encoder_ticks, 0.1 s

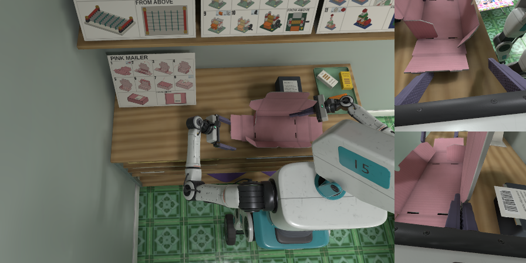R joints 52 41 -70 71 -51 57 -89, 515 -85 849, 2 87 -50, 100 -3 0, 3. L joints 10 38 -3 92 -93 95 -81, 406 235 839, -2 -74 -67, -100 2 0, 128. Torso joints 390. Base. Camera -82 432 2203, 36 -1 -93, -3 -100 0
2634,2512,1250,2856,1468,2692,1038,3,2164,2485,2012,3094,990,3128,1127,128,390,0,0,2048

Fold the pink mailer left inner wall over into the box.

2614,2489,1252,2819,1467,2691,1003,0,2175,2479,2001,3137,992,3130,1177,128,390,0,0,2048
